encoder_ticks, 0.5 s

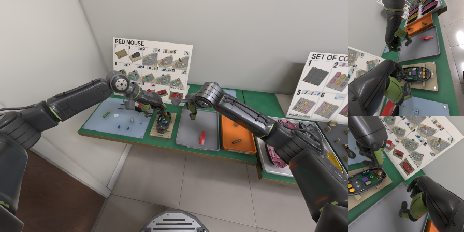R joints 58 28 -60 102 35 -83 49, 541 -74 54, 2 0 -100, 98 19 2, 17, tips 17 25 106, 17 70 107, 6 43 74, -9 40 66, -21 39 60. L joints 74 38 -77 90 91 -58 -23, 523 84 59, 1 -1 -100, -35 94 -1, 7, tips 17 -31 107, 18 -63 108, 6 -43 74, -10 -40 66, -21 -39 59. Torso joints 380. Base. Head 0 48. Camera 102 0 523, 67 0 -74, 0 -100 0
2706,2365,1364,3212,2441,1108,2607,17,17,25,106,17,70,107,6,43,74,-9,40,66,-21,39,60,2887,2481,1175,3068,3081,1392,1781,7,17,-31,107,18,-63,108,6,-43,74,-10,-40,66,-21,-39,59,380,0,0,2048,2047,2593

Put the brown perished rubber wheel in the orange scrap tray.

2739,2114,1313,3035,2273,959,2837,17,17,25,107,17,70,108,6,43,73,-10,40,65,-21,39,60,2878,2564,1218,2931,3219,1321,1523,7,17,-30,106,18,-63,108,6,-43,74,-11,-40,66,-21,-39,59,380,0,0,2048,2045,2592
